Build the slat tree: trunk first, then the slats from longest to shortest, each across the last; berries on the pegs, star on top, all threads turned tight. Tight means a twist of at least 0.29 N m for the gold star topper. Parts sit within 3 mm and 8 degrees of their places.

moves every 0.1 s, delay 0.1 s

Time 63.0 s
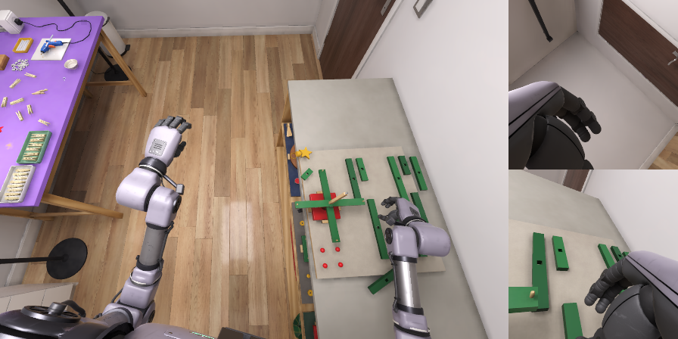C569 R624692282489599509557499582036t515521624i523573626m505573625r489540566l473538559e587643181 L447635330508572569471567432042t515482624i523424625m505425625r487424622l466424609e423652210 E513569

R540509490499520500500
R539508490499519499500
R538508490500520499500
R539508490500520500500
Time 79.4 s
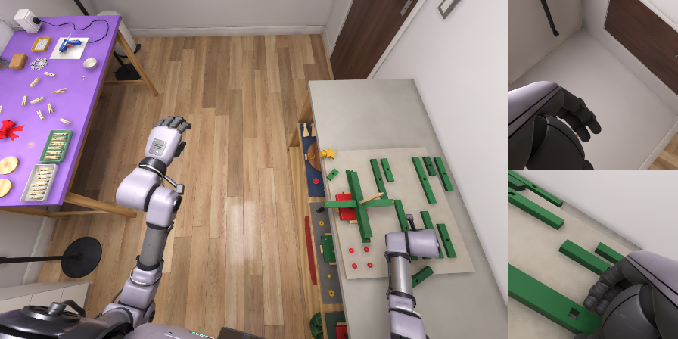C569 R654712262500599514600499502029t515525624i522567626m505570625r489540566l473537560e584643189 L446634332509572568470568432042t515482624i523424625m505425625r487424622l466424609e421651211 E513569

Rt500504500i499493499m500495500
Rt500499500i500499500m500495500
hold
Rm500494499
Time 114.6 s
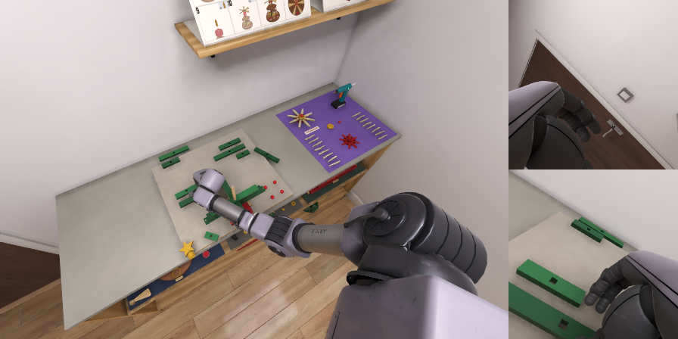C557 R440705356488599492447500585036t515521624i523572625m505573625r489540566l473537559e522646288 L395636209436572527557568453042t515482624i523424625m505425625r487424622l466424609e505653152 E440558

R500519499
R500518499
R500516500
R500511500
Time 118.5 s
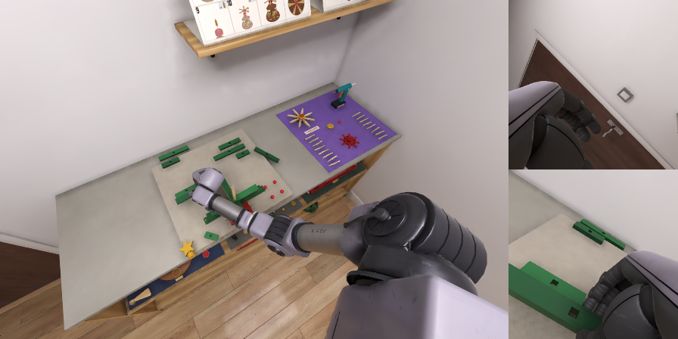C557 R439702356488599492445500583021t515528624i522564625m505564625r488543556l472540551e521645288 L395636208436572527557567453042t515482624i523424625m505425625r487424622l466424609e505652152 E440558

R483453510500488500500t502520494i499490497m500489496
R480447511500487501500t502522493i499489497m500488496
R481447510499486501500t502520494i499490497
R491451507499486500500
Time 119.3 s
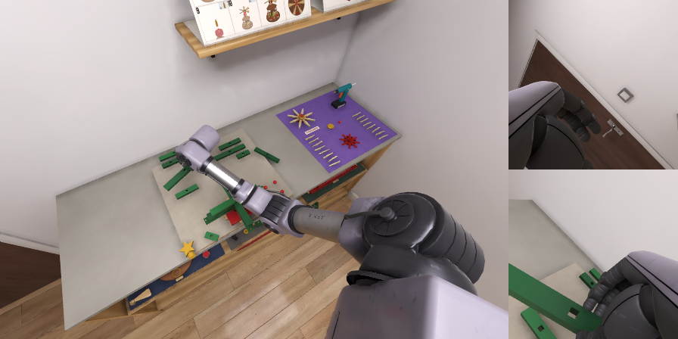C557 R437665361491599489418499558021t515528624i522563625m505563625r488543556l472541551e519639301 L395636209436572527557568453042t515482624i523424625m505425625r487424622l466424609e505652152 E440558

R549473491499486500500
R548473492499486500500t503529489
R549472492499486500500
R549473492498487500500
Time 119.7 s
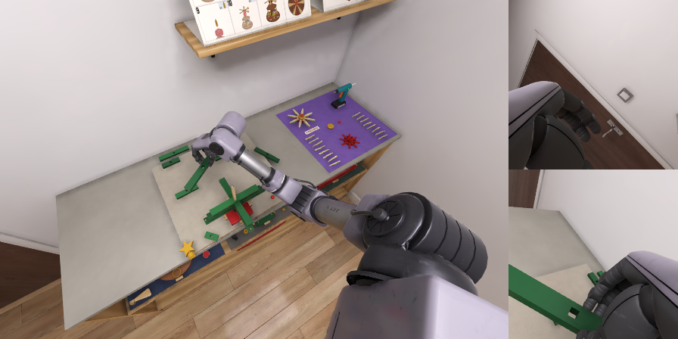C557 R457653357493599487408498540020t515528624i522563625m505563625r488543556l472541551e540641311 L395636209437572527557567453042t515482624i523424625m505425625r487424622l466424609e505652152 E440558

R547473491498487500500
R539477493498489500500
R529483494498492500500
R516491497498496500500
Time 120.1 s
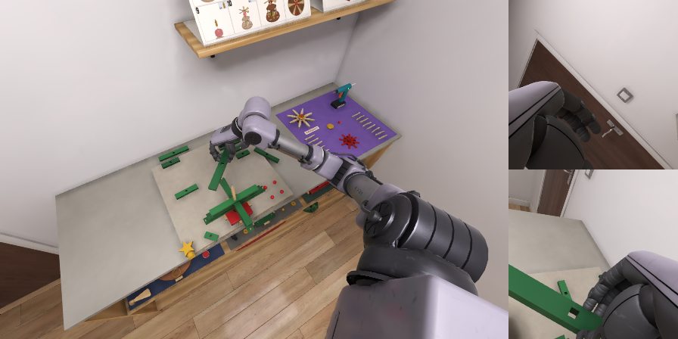C557 R475642354495599485403499523020t515528624i522563625m505563625r488543556l472541551e569628328 L395636209437572527557567453042t515482624i523424625m505425625r487424622l466424609e505652152 E440558

R506497499499498500500
Rt503526491i499487496m500487495
Rt502520494i499490497m500489496
B500499501
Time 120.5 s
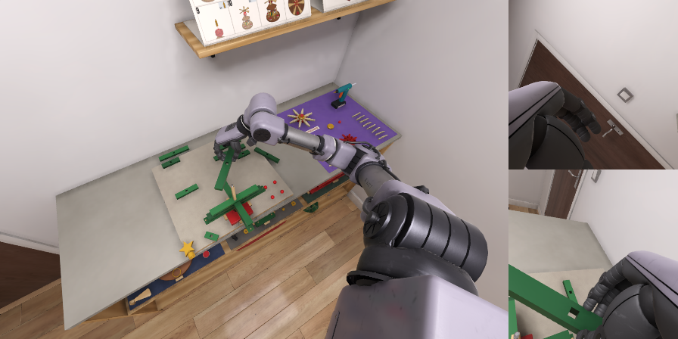C557 R478641353496599484402499520020t515528624i522564625m505563626r488543556l472541551e578619333 L395636209436572527557567453042t515482624i523424625m505425625r487424622l466424609e505652152 E440558

B497496505
B491490513
B484483524
B479476534
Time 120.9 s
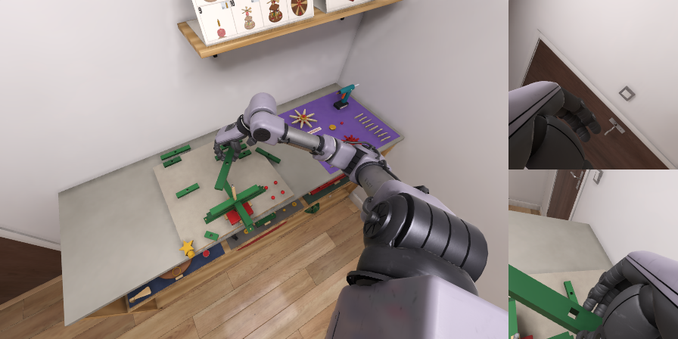C558 R477645349496599484402499520021t515528624i522563625m505563626r488543556l472541551e577624328 L395640204436572527557568453042t515482624i523424625m505425625r487424622l466424609e503657148 E440558

B473469543
B469463551
B464457559
B461452565
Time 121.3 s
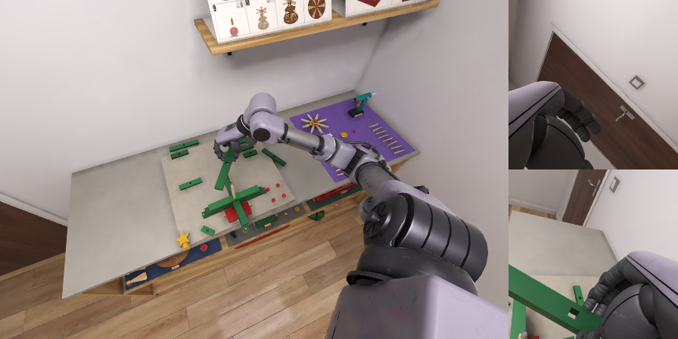C558 R476642353496599484402499519021t515528624i522563625m505563626r488543556l472541551e576620333 L396637207436572526558567454042t515482624i523424625m505425625r487424622l466424609e502653153 E440558

B458449569
B457447572
B456444575
Rt503523492 B456445574
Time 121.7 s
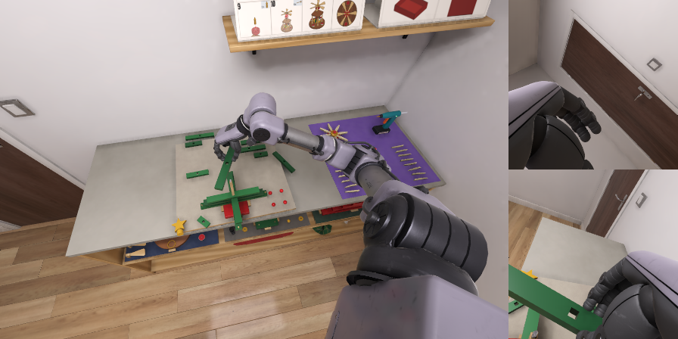C559 R476644349497599484402499518021t515528624i522563625m505563626r488543556l472541551e576622330 L398639202436572525558567455042t515482624i523424625m505425625r487424622l466424609e504655149 E440558

Rt503521493m500490496 B457446573
B458448571
B460451567
B462453564
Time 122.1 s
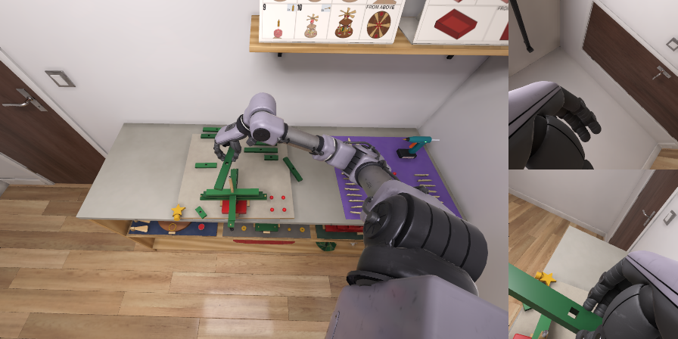C558 R480643352497599484402499517021t515528624i522564625m505563626r488543556l472541551e580621333 L402638205436572525559568455042t515482624i523424625m505425625r487424622l466424609e508654152 E440558

B466458557
B471465548
B475471540
B480478531
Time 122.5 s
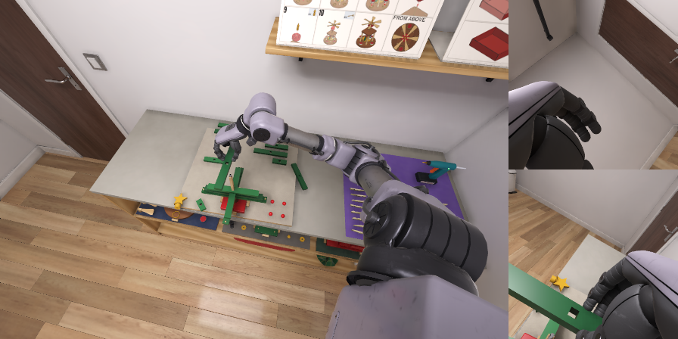C557 R474645352496599484402499519021t515528624i522564625m505563626r488543556l472541551e574623332 L394640206436572526558568454042t515482624i523424625m505425625r487424622l466424609e502656152 E440558

B486485522
B493492512
hold
hold
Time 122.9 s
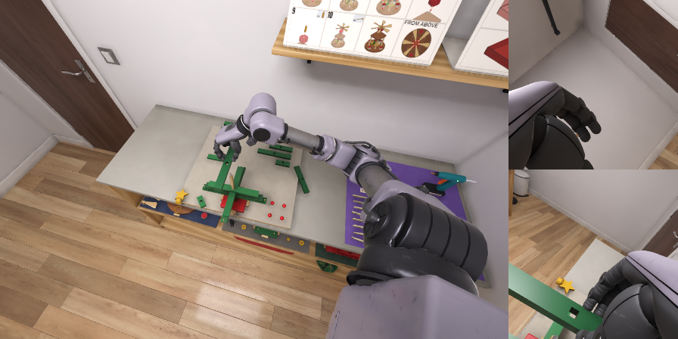C558 R478641353496599484402499521021t515528624i522564625m505563626r488543556l472541551e578620333 L396637209436572527557568453042t515482624i523424625m505425625r487424622l466424609e505653152 E440558

hold
hold
R500500500
hold
hold
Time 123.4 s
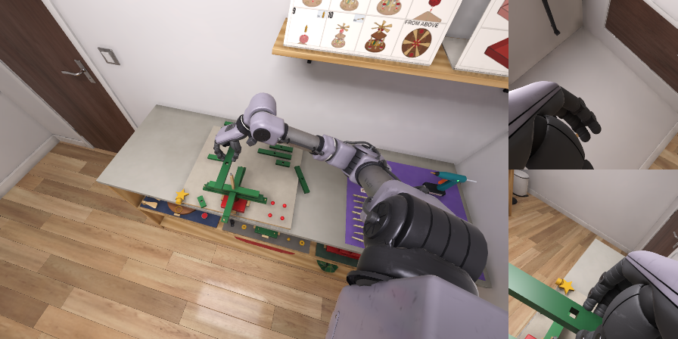C558 R478641353496599484402499521021t515528624i522564625m505563626r488543556l472541551e578620333 L396637209436572527557568453042t515482624i523424625m505425625r487424622l466424609e505653152 E440558

R502510500
R504520499500501500500
R505524498
R504522499
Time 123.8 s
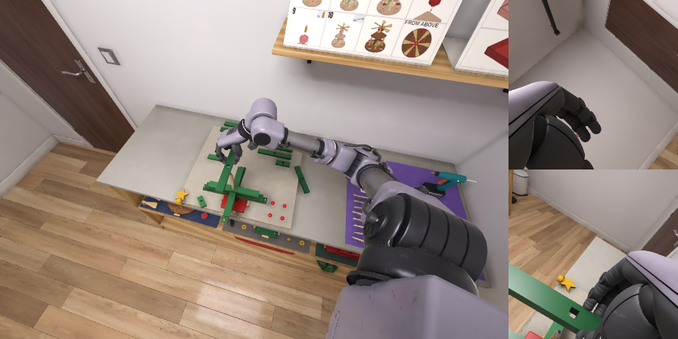C558 R479647353496599484402499522021t515528624i522564625m505563626r488543556l472541551e579621331 L396637209436572527557567453042t515482624i523424625m505425625r487424622l466424609e505653152 E440558

R503514500
hold
hold
hold
R500503499
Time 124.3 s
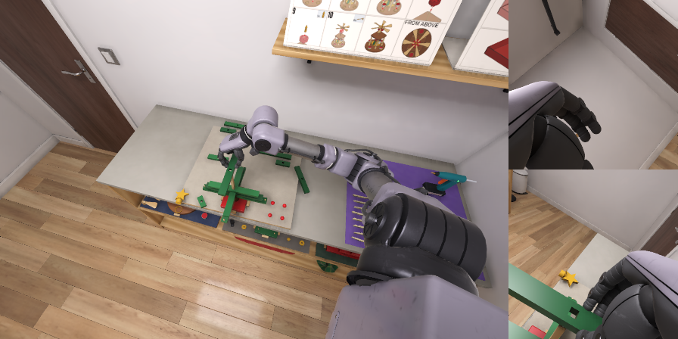C558 R480651353496599484402499522021t515528624i522564625m505563626r488543556l472541551e581623329 L396637209436572527557568453042t515482624i523424625m505425625r487424622l466424609e505653152 E440558

R500506499
R500509499
R500511500
R500513500
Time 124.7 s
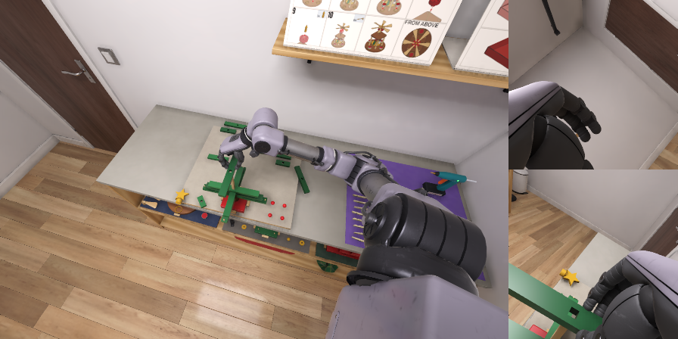C558 R480654352496599484402499522021t515528624i522564625m505563626r488543556l472541551e580625327 L396637209436572527557567453042t515482624i523424625m505425625r487424622l466424609e505653152 E440558

R500512500501500500500
R500509500
R500506500
hold
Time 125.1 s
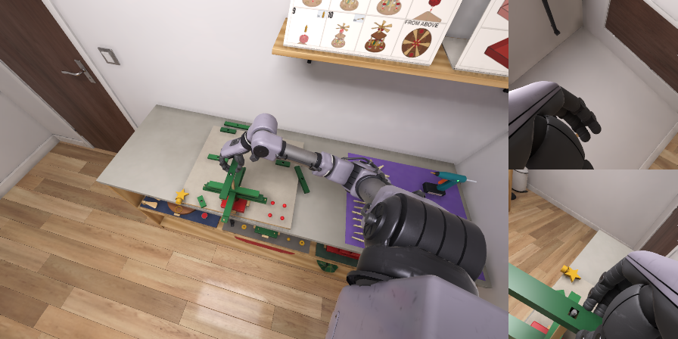C558 R480659352496599485402499522021t515528624i522564625m505563626r488543556l472541551e580628324 L396637209436572527557567453042t515482624i523424625m505425625r487424622l466424609e505653152 E440558

Rt501520493
hold
hold
R500505500
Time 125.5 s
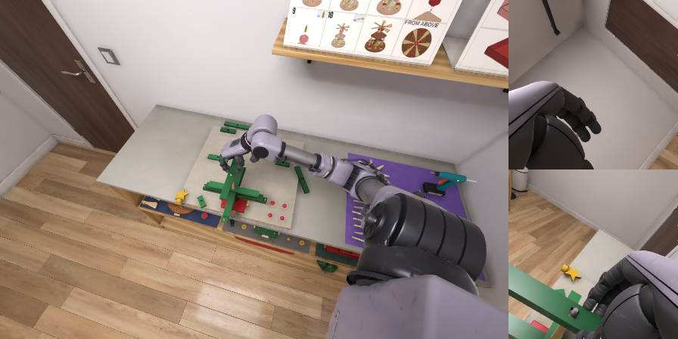C558 R480659352496599485402499522021t515528624i522564625m505563626r488543556l472541551e579629324 L396637209436572527557568453042t515482624i523424625m505425625r487424622l466424609e505653152 E440558

R500512500500501501500
R500524500
R501534500
R500540499
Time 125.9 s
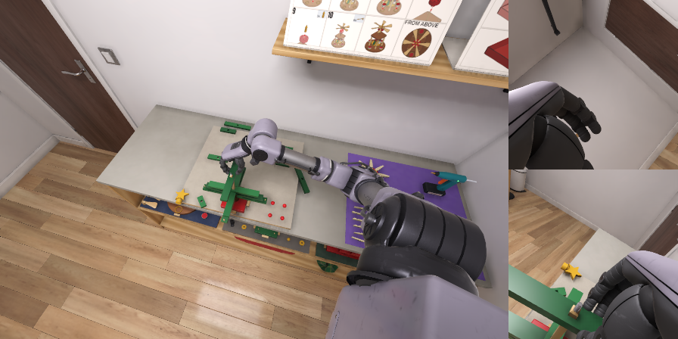C558 R480664353495599485403498522021t515528624i522564625m505563626r488543556l472541551e579632321 L396637209436572527557567453042t515482624i523424625m505425625r487424622l466424609e505653152 E440558

R500539500
R500532500t503523493i499488496m500488496
R500524500t503526491i499486495m500487495
R500515500t503524492i499487495m500488495
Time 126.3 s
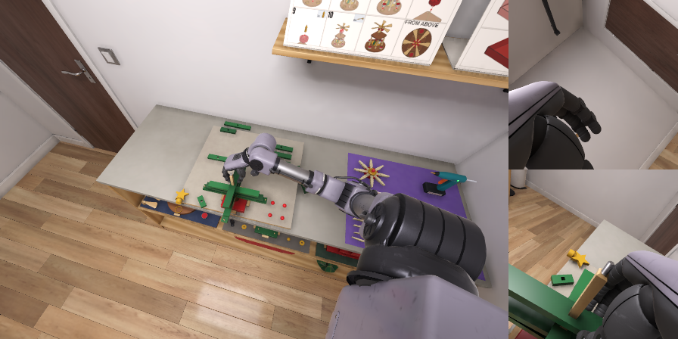C558 R480680352495599485403498522021t514528624i522564625m505564626r488543556l472541551e575639313 L396637209436572527557567453042t515482624i523424625m505425625r487424622l466424609e505653153 E440558

R500507500t502520494i499489496m500490496
hold
hold
hold
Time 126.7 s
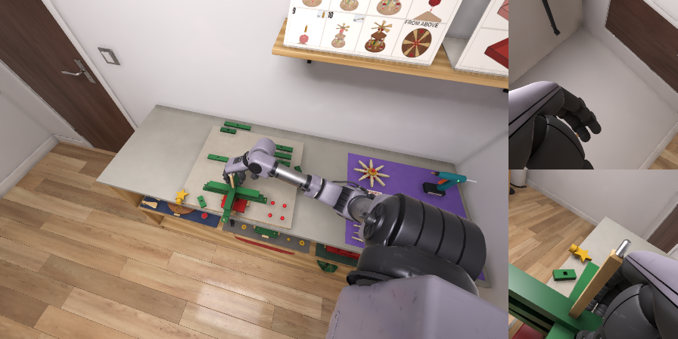C558 R480684352495599485403498522021t514528624i522563625m505563626r488543556l472541551e574640311 L396637209436572527557568453042t515482624i523424625m505425625r487424622l466424609e505653152 E440558

Rt501511497i500495498m500495498
Rt500501500i500500501m500499500
Rt500499500i500501500m500501500
R500500500
Rt500500499i500501500m500501500
Rt500499500i500501500m500501500
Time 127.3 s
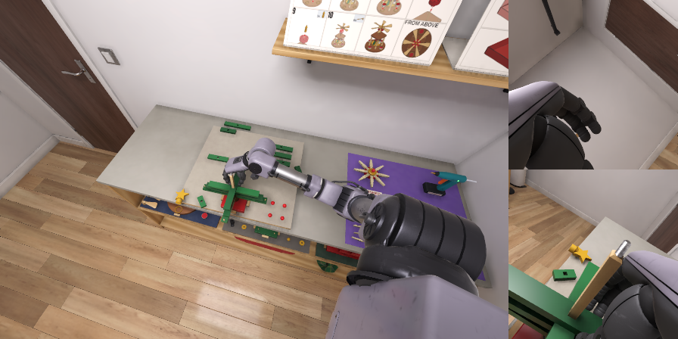C558 R480684352495599485403498522025t514526624i522565625m505565626r488543556l472541551e574640311 L396637209436572527557568453042t515482624i523424625m505425625r487424622l466424609e505653152 E440558

Rt500496500i500505500m500505500
Rt500495500i501506500m500507499r500498505l500498504
Rt500497500r500497506l500499504
Rr500498508l500499504
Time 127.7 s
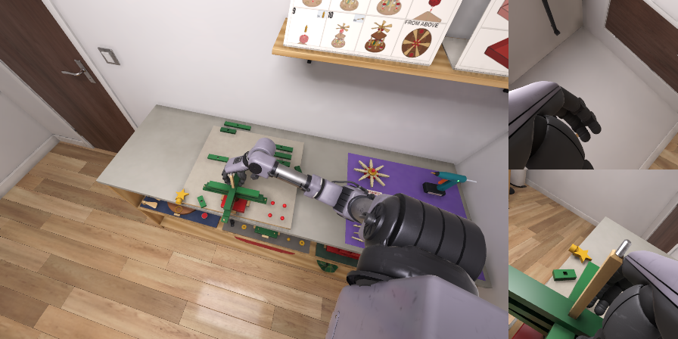C558 R480684352495599485403498522034t514521624i523570625m505571626r488541558l472539553e574640311 L396637209436572527557567453042t515482624i523424625m505425625r487424622l466424609e505653152 E440558

R500497501l500499504
R501493503t501501500r500500504l500499504
R503488509500501500500m500499500l500499503
R507484518500503500500t501507500i500497500m500496499r500500501
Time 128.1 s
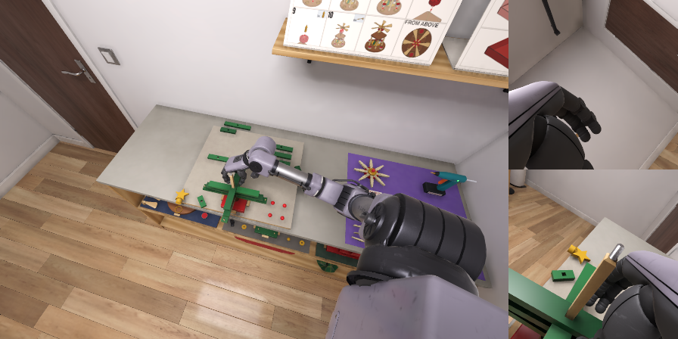C558 R480682353495599485403498523036t515522624i523572625m505572625r489540565l473538558e575640312 L396637209436572527557568453042t515482624i523424625m505425625r487424622l466424609e505653152 E440558

R513484524500507500500t500500501i500499500m500498500
R519489526500513499500t500503500i500498500m500498500
R522494523500517499500t500498500i500501500m500501500
R522496523500519500500t500499500
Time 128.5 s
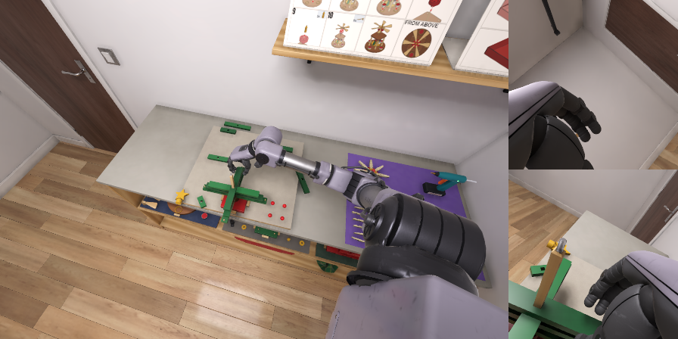C558 R487677363494599486407499536030t515525624i523570625m505570625r489540566l473538559e581632319 L396637209437572527557568453042t515482624i523424625m505425625r487424622l466424609e505653152 E440558

R522496523500518500500
R523497524500518500500
R522502522500518500500
R522508521500519499500i500499500
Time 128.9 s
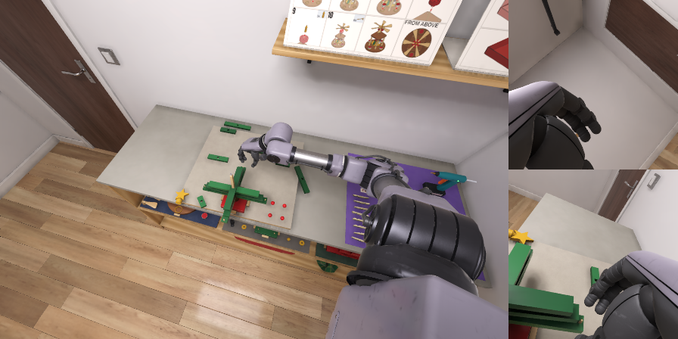C558 R496675373490599488420499560033t515523624i523571625m505571625r489540566l473538559e591624323 L396637209437572527557568453042t515482624i523424625m505425625r487424622l466424609e505653152 E440558

R521513520501519499500
R520516521501519500500
R520517520500519500500
R520516521500519500500
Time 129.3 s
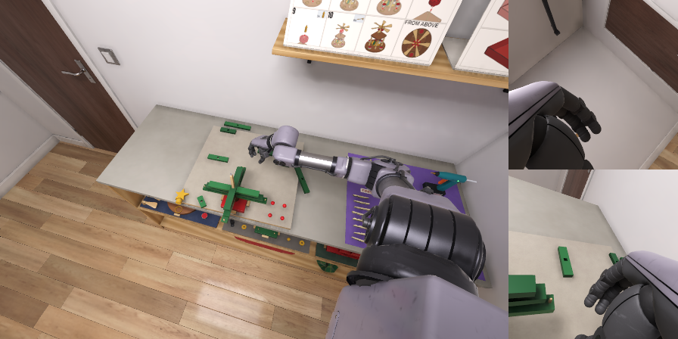C558 R505681382487599491439499580032t515523624i523570625m505571625r489540566l473538559e594622322 L396637209436572527557567453042t515482624i523424625m505425625r487424622l466424609e505653152 E440558

R519515520500518499500
R520516520500519499500
R520516520501519500500
R520517520501519500500
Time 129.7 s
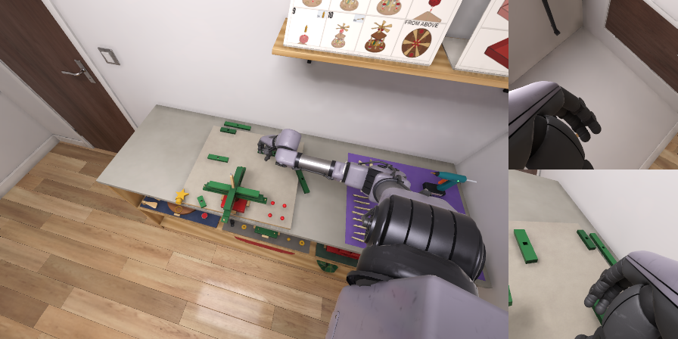C558 R513688391486599494463500593032t515523624i523570625m505571625r489540566l473538559e592626320 L396637209436572527557568453042t515482624i523424625m505425625r487424622l466424609e505653152 E440558

R521517521500519499500
R520516521500518499500
R520515521500518499500
R519516520500519499500
